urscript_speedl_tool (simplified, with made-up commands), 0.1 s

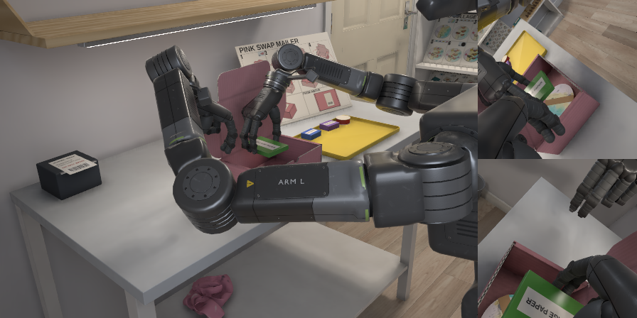R 43 441 1125, 1 100 0, -77 1 -64, 65, tips 15 7 124, 23 86 126, 6 87 125, -10 43 56, -22 42 51. L -75 393 976, -12 99 8, -80 -5 -59, 50, tips 15 -14 124, 24 -80 125, 7 -79 125, -10 -40 67, -22 -39 60. Base. Camera 549, -2 39 92, 100 5 0

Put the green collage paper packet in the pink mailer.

right: speedl(in_tool([0.001, 0.009, 0.176, 0.00, 0.00, 0.00]), a=5)
right: rq_move(122)
right: set_thumb([0.000, 0.000, 0.000])
right: set_index([0.000, 0.000, 0.000])
right: set_middle([0.000, 0.000, 0.000])
right: set_ring([0.000, 0.000, 0.000])
right: set_little([0.000, 0.000, 0.000])
left: speedl(in_tool([0.000, 0.000, 0.000, 0.00, 0.00, 0.00]), a=5)
left: rq_move(123)
left: set_thumb([0.000, 0.000, 0.000])
left: set_index([0.000, 0.000, 0.000])
left: set_middle([0.000, 0.000, 0.000])
left: set_ring([0.000, 0.000, 0.000])
left: set_little([0.000, 0.000, 0.000])
set_base([0.000, 0.000, 0.00])
